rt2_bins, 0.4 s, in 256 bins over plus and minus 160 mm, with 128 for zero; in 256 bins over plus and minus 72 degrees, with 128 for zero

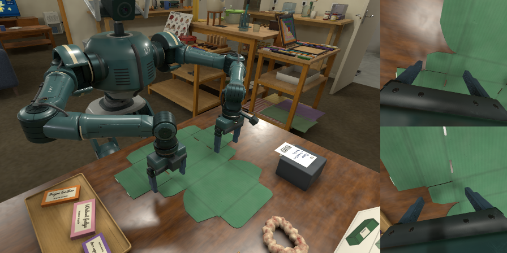R 501 -136 788, -2 5 -100, 1 100 5, 100. L 510 137 796, 2 -6 -100, -1 -100 6, 100. Base. Camera 910 -438 1314, -61 58 -54, 68 73 2

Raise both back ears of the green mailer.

0 128 130 116 128 128 128 23 128 126 115 128 128 128 23 128 128 128
